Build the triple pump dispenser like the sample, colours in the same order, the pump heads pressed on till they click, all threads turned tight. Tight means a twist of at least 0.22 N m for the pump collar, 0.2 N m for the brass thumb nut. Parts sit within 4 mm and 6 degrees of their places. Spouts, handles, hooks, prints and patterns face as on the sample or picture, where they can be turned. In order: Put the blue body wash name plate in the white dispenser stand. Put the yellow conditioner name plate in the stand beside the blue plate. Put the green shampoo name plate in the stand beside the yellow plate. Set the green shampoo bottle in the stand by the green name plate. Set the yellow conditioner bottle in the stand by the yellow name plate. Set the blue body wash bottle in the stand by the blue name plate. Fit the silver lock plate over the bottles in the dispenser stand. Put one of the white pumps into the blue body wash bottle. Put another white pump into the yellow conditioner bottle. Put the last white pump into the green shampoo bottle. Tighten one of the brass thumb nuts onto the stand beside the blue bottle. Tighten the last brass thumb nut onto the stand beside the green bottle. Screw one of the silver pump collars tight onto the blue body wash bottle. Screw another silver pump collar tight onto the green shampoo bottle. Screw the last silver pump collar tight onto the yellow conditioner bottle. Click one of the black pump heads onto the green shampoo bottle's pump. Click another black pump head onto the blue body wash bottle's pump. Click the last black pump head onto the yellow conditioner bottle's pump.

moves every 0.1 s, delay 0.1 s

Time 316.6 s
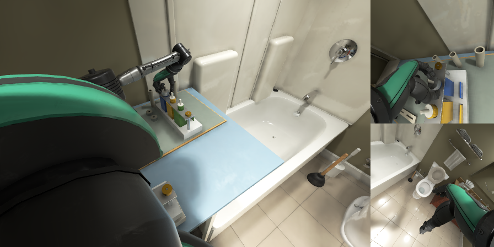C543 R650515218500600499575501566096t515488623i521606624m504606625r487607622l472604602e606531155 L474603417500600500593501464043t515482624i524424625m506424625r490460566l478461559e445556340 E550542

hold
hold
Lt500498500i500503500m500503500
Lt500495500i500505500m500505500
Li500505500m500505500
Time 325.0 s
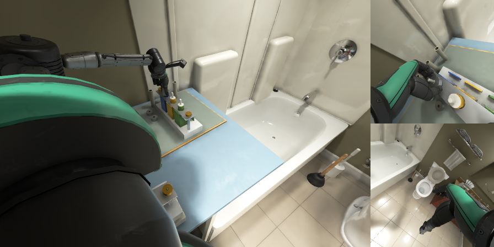C543 R650515218500600499575501566096t515488623i521606624m504606625r487607622l472604602e606531155 L473603417499600501513501401025t526474624i522430625m503437625r490458556l478459551e423534329 E550542

Lt500502500i500498500m500498500
Lt499502500i500498500m500498500
Lt498506500i500495500m500493500r500500502l501500501
Lt494507500i501494500m501490500l501502502
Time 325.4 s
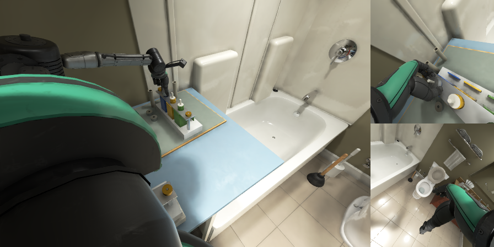C543 R650515218500600499575501566096t515488623i521606624m504606625r487607622l472604602e606531155 L474603417499600501512501401032t526476624i522428626m503432625r490459556l478460551e423534329 E550542

Lt492505501i501497500m503491500r500501505l501501505
Lt493502500i501500500m503496500
L499498500t495502500i501500500m502498500l501500503
L499487500m501500500r500500502l500500502
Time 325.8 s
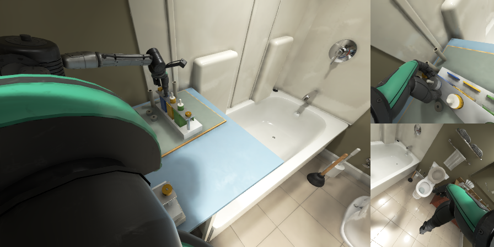C543 R650515218500600499575501566096t515488623i521606624m504606625r487607622l472604602e606531155 L474603417499600501512501401044t518482624i523424626m506423625r490460562l479461556e423534329 E550542

L495477500t498501500r500500502l500500502
L478482499r500500502
L459494499500501500500r500500502l500500502
L451510499r500500502
